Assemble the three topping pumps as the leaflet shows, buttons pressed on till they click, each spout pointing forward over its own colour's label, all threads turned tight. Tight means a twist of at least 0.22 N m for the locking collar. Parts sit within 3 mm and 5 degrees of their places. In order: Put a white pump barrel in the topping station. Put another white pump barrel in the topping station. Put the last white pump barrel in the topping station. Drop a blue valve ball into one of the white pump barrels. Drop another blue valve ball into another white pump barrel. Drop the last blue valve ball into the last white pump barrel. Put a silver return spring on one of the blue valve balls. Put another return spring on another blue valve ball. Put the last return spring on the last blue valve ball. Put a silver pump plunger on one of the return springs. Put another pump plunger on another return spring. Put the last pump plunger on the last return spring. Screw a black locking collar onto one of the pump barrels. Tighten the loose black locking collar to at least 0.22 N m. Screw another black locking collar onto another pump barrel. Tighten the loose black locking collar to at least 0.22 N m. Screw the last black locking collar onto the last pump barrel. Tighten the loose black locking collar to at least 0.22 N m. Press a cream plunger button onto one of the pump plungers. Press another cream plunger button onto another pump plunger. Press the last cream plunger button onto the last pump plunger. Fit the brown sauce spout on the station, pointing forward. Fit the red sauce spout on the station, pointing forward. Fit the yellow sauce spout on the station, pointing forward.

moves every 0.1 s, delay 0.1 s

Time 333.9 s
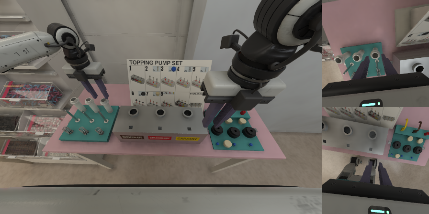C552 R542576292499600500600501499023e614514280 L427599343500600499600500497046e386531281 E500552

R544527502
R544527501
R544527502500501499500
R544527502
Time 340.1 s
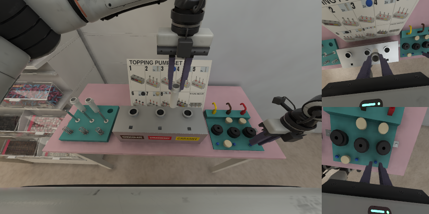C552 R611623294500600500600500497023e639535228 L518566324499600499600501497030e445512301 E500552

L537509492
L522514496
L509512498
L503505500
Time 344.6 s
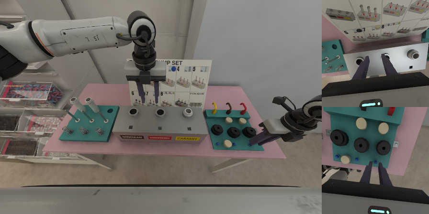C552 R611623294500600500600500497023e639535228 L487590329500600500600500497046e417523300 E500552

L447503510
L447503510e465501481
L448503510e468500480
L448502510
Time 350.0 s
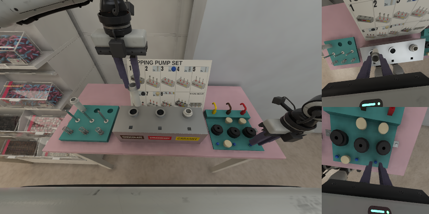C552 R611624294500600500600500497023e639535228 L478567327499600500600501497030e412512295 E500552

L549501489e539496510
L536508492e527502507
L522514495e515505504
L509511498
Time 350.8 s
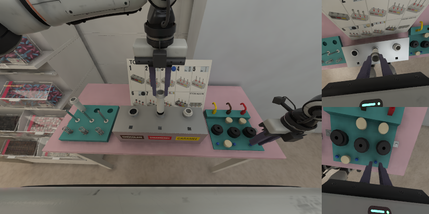C552 R611623294500600500600500497023e639535228 L501571321500600500600500497030e429511300 E500552

L500503500
L500506500
L500508501
L500508500
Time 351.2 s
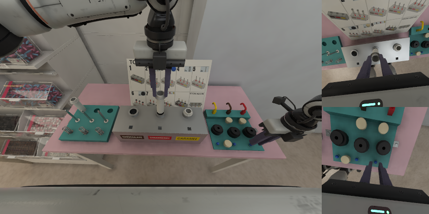C552 R611623294500600500600500497023e639535228 L501572321500600500600500497030e429511300 E500552

L500509500
L500511500
L500518500
L500525500
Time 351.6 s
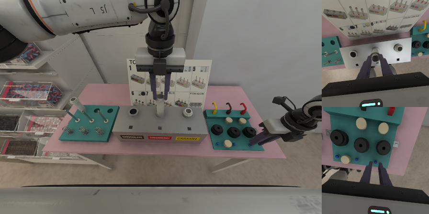C552 R611623294500600500600500497023e639535228 L501577321500600500600500497030e429513301 E500552

L500529500
L500530500
L500529500
L500528500
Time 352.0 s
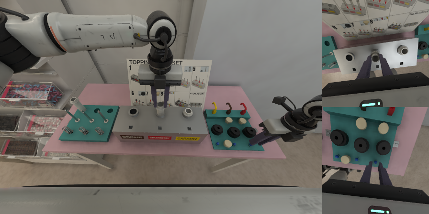C552 R611623294500600500600500497023e639535228 L501590321500600500600500497030e429519302 E500552

L500521500
L500514500
L500506500
L500502500
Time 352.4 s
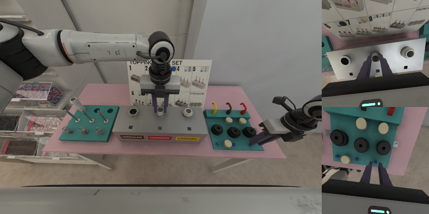C552 R611623294500600500600500497023e639535228 L501598321500600500600500497030e429524303 E500552

hold
hold
L500500500500500500516
hold
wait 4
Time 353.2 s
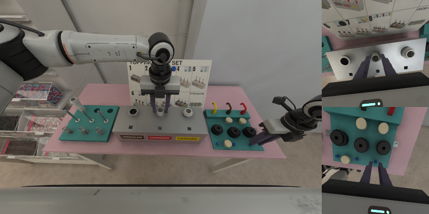C552 R611623294500600500600500497023e639535228 L501598321500600500600500497046e429525303 E500552

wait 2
L500489500
L498478501
L487476503500499500500
L474480505500497500500
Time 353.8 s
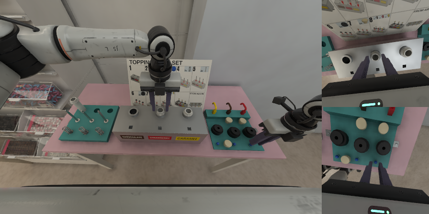C552 R611623294500600500600500497023e639535228 L501594321500600500600500497046e428522303 E500552

L461488508500496500500e466493490
L451497510500497500500e460497487
L447502510499497500500
L447503510499497500500
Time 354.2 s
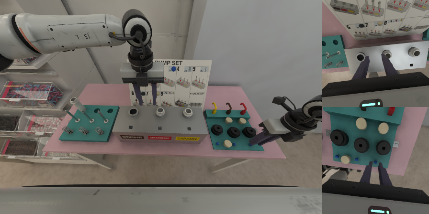C552 R611624294500600500600500497023e639535228 L485588325500600501600500501046e414520298 E500552

L447503511500497501500
L447503511500497501500
L448504510500497500500
L447504511500496500500
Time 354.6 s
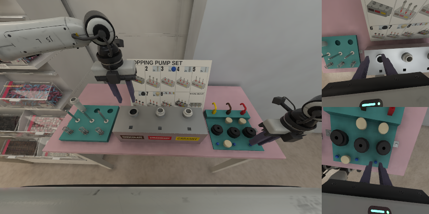C552 R611624294500600500600500497023e639535228 L461590330500600500600500506046e397522290 E500552

L447503511500496501500e476501479
L448503510500497501500
L448502511500497501500
L447503511500497501500
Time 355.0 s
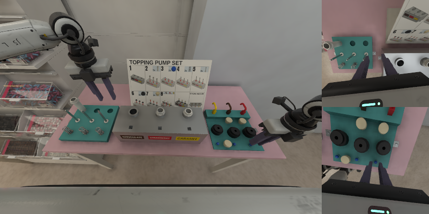C552 R611623294500600500600500497023e639535228 L438591334501600500599499511046e385524280 E500552

L447503511500497501500
L447503511500497501500
L448503511500497500500
L448504510500496500500
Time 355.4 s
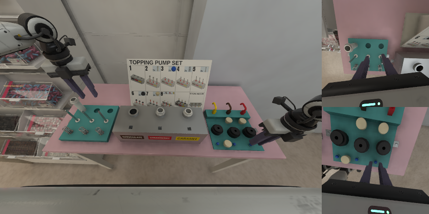C552 R611623294500600500600500497023e639535228 L415592339500600500599500516046e379526273 E500552

L448506510500496501500e495501492
L451509510501497501500e497501496
L465513508501497501500
L480517504
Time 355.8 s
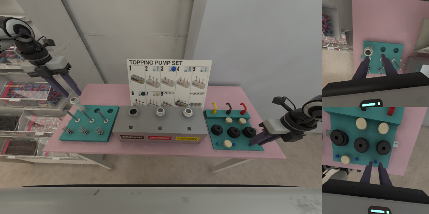C552 R611623294500600500600500497023e639535228 L392595344501600500598499521046e377528270 E500552

L491511503
hold
hold
hold
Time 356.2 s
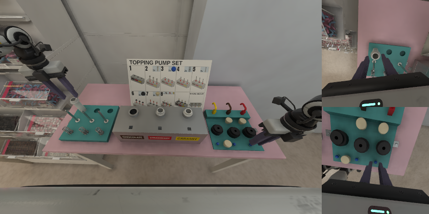C552 R611624294500600500600500497023e639535228 L387600345500600500597500522046e377530270 E500552

hold
hold
L500507500
L500515500
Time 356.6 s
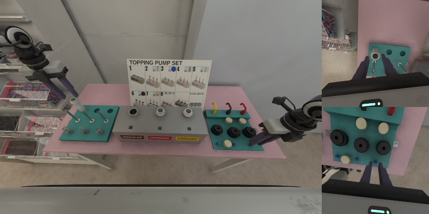C552 R611624294500600500600500497023e639535228 L387600345500600500597500522046e377529270 E500552

L500517500
L500513500
L500507500
hold
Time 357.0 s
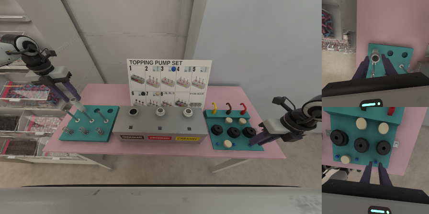C552 R611624294500600500600500497023e639535228 L387606345500600500597500522046e377532271 E500552

hold
hold
L500500500500500500477
hold
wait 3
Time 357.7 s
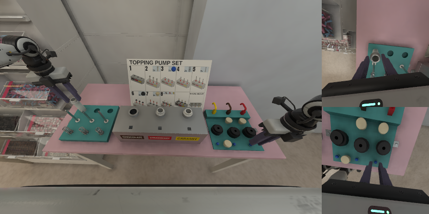C552 R611624294500600500600500497023e639535228 L387606345500600500597500522036e377532271 E500552

hold
hold
L500500500500500500492
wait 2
L500486500
L502471500
L509460498500501500500
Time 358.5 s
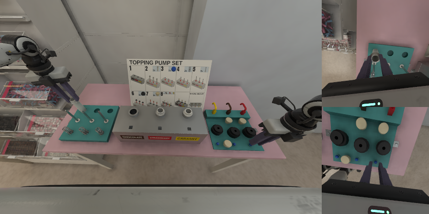C552 R611624294500600500600500497023e639535228 L387604345500600500597500522029e377531270 E500552

L517455495500503500500
L525455493500504500500
L532459491499504500500e504483502
L539465490499504500500
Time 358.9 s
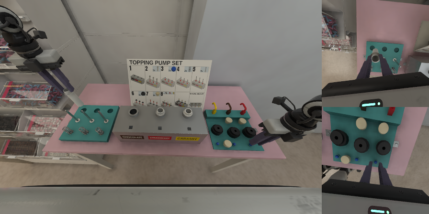C552 R611624294500600500600500497023e639535228 L394586343500600501598500519029e377525270 E500552

L545471488499504499500
L548480487499504499500
L551487487500504500500
L552491486500504500500
